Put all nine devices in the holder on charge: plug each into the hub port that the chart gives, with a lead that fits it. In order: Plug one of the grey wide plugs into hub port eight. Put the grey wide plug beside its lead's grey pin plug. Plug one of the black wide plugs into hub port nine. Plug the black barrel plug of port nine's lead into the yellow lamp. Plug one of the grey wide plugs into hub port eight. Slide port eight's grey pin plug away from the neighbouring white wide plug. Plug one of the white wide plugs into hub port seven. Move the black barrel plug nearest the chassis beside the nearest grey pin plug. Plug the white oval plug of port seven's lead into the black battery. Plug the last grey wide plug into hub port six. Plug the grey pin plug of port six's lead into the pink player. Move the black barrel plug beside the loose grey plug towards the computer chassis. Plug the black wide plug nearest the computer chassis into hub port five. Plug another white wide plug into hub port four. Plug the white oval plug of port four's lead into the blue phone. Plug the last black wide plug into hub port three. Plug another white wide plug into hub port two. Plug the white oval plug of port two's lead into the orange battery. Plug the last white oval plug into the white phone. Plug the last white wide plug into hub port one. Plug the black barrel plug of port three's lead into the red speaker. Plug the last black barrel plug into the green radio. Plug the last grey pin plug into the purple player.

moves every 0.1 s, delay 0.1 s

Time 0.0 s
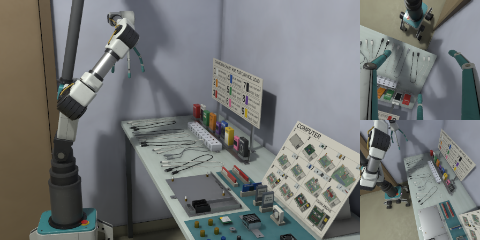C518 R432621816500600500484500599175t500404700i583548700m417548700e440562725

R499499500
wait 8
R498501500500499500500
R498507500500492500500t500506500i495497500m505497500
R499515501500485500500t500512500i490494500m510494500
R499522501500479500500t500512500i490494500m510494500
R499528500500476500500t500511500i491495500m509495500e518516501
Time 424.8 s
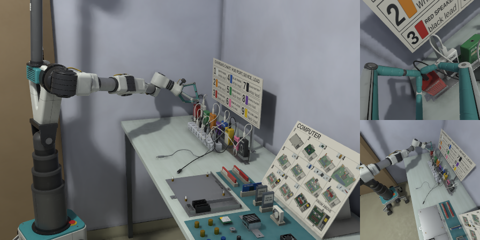C518 R535672859587547516465581453003t500495667i511501669m493501665e433627765

R497514498e498508500
R497515498e495509501
R498514498
hold
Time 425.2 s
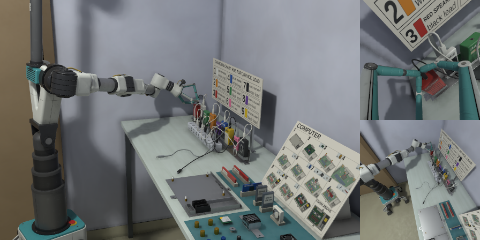C518 R535673859587547516465581453005t500494667i513498668m493501666e432628766

hold
hold
hold
R498512498
R498510498
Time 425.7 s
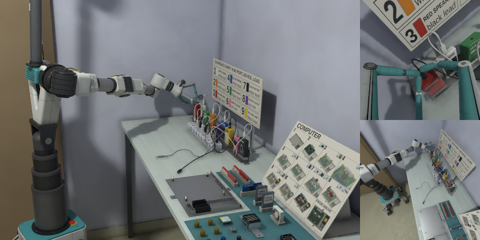C518 R535674859587547516465581453006t500494667i513498668m493501665e431629767

R498508498
R498506499
R498503499
R498501499
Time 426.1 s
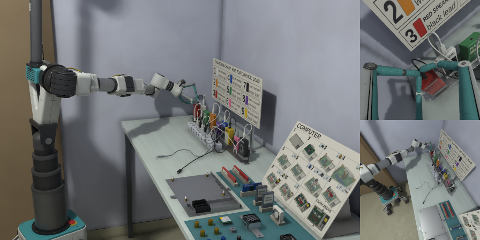C518 R535673859587547516465581452006t500494667i513498668m492501666e432628766

R497502498
R497504498
R497505499
R498506500
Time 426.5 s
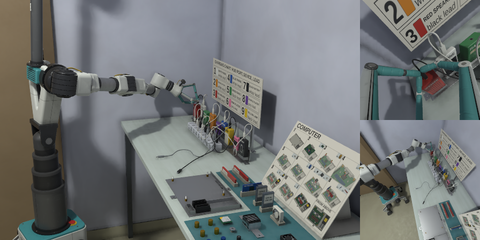C518 R535673859587547516465581453005t500495667i513499669m492502666e435627765

R499506500
R500506499
R500507497e499503500
R499507496e511499493
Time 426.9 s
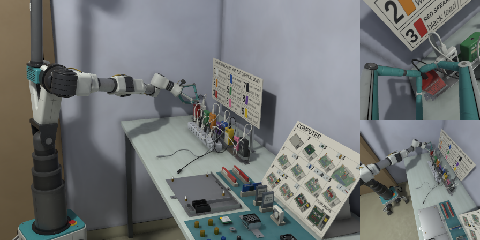C518 R535673859587547516465581453005t500495667i513499668m493502666e431628767

R497507496
R497508497
hold
R498509498
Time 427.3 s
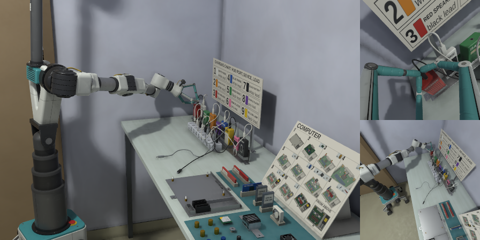C518 R535673859587547516465581453005t500495667i513499669m492502666e434626765

R498511498
R498513498
hold
R498513499
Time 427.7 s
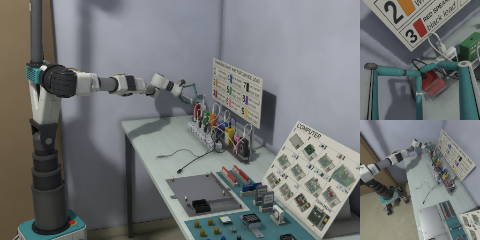C518 R535673859587547516465581453005t500495667i513498669m492501666e434627765

hold
hold
hold
hold
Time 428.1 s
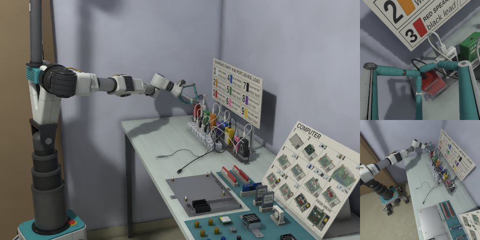C518 R535674859587547516465581453006t500494667i513498668m492501666e431628766

R497510498
R496507499
R496505499
R496503500
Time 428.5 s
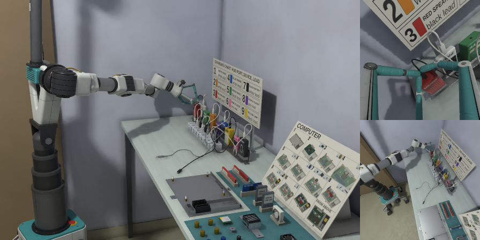C518 R534674859587547516464580452005t500494667i513498668m492501666e433627766

R496503499
R496506499
R497508499
R497510499
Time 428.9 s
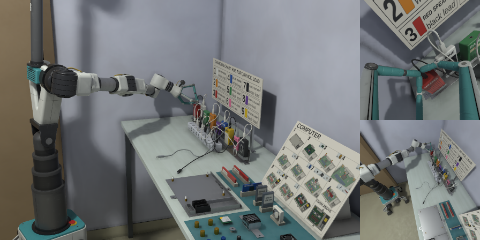C518 R534674859587547516465581453005t500495667i513499669m493502666e434627765

R497511499
hold
hold
hold
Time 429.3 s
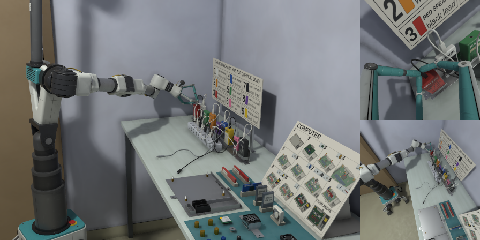C518 R534674860587547516465581453005t500495667i513498668m493502666e432628766

hold
R498506499t500504498i491500496m503500499
R499501500t500498499i496503497m499503500
R499500500t500490500i502506498m494506501
R499499500t500488501i504508500m492507502
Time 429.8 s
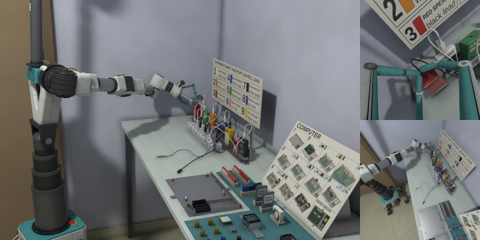C518 R534675860587547516465581452006t500494666i514497668m493502666e432628766

R497497500t500488502i504509501m491506502e491505504
R497498499t500496501i503509502m493505502e486509506
R497500497i501509502m495504501e491509503
R495499497t500501500i498506501m498502501e501506498
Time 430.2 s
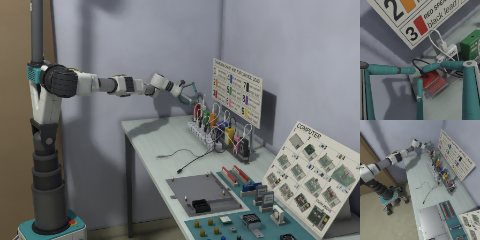C518 R534674860587548516464580453025t500481668i518505667m484509667e430628767

R494498496i498501500e510502493
R493496496m501501501e515500490
R491494496e517498489
R489492496e517497489
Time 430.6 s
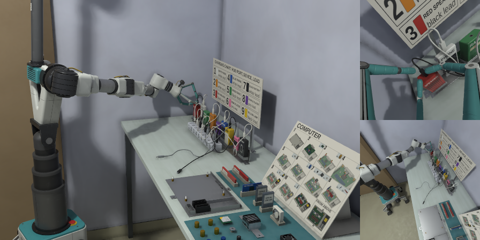C518 R533674860587548516464580452026t500482668i516510668m482510668e433629765

R487491496m501499500e516496489
R485491496e514496490
R483490496e513496491
R482489495e513496491
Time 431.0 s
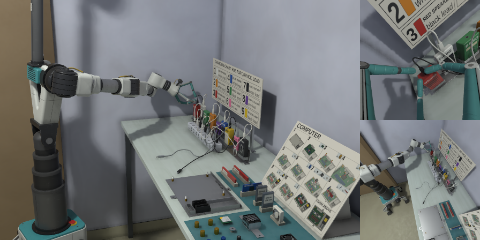C518 R530672859587547516465581453025t500482668i516509668m484510668e439628760

R484485491
R487481484
R490478469
R490479454
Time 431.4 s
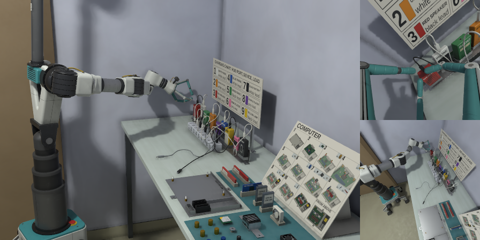C518 R525668857587547516465581453025t500482668i516509668m484509668e446626755

R491484440500501502500
R491488433499501504500
R492492430498501507500
R492496429498500510500e532495435
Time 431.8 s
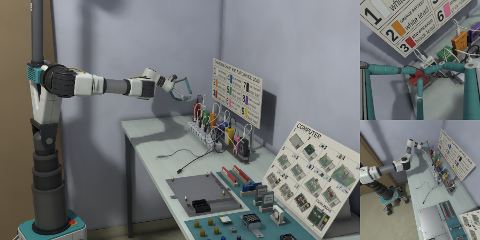C518 R522663840586548516464580453025t500482668i516509668m484509668e460624737

R492499429497500512500
R492500428496500513500
R492502429495499515500
R493504429494499516500
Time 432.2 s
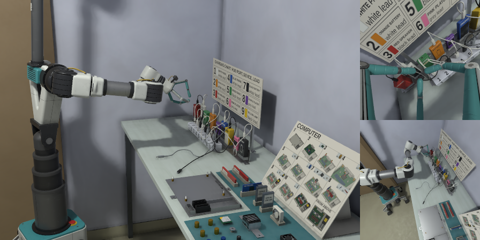C518 R520663817580558515455574451025t500482668i516509668m484509668e470622715

R493506429494499517500
R493506430494499517500
R492507430495499518500
R492507431495498518500
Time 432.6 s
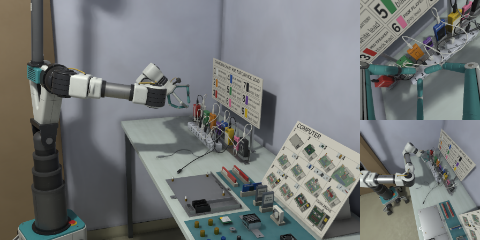C518 R517665793568572513444562446025t500482668i516509668m484509668e474621693

R493508431495498518500
R493509431494498519500
R493510431494498519500
R492510431495498519500
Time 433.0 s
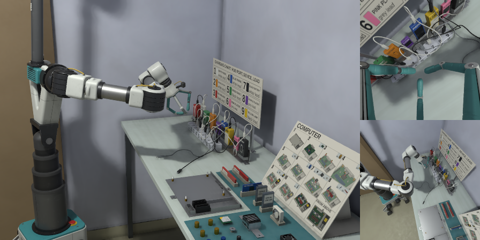C518 R514669770552585510434547442025t500482668i516509668m484509668e473619673

R493511431495498518500
R493511432495498518500
R493513432495497517500
R493514432496497517500
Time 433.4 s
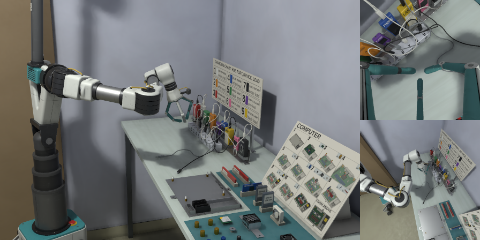C518 R511674747533594506428530438025t500482668i516509668m484509668e468616654

R492515432496497516500
R493515432497498516500
R493516432497498515500
R493518432497498513500
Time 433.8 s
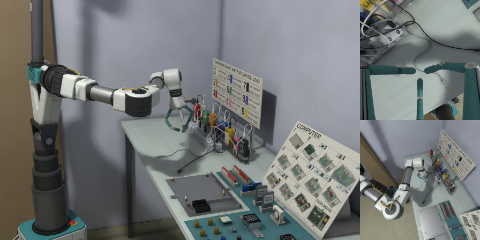C518 R507680725515599503426513434025t500482668i516509668m484509668e461613638

R493519433497498511500
R493521434498498508500
R494522438499499505500
R495523445
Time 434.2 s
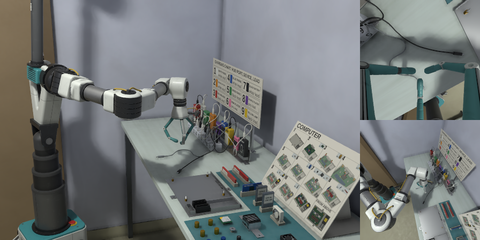C518 R504686703502600500426502433025t500482668i516509668m484509668e452611626

R496521457
R497519471
R498512484
hold
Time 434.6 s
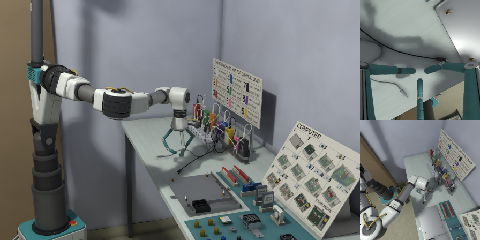C518 R503694687500600500426500432025t500482668i516509668m484509668e444608617

hold
R499499500
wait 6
R499498501
hold
hold
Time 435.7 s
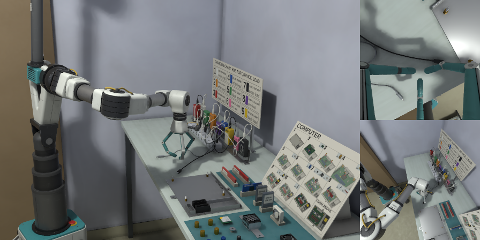C518 R503695686500600500426500432025t500482668i516509668m484509668e443608617

R500501494
R502504487500501500500
R504508479500502500500
R506511475500502500500
R505516476
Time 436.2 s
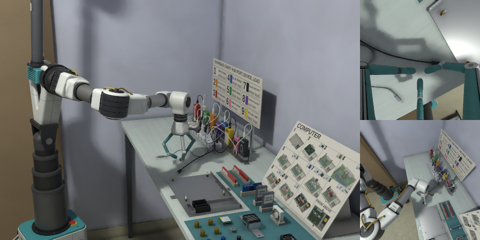C518 R504697682500600500426500433025t500482668i516509668m484509668e442608616

R504519480
R502519487
R501517493
R500512498
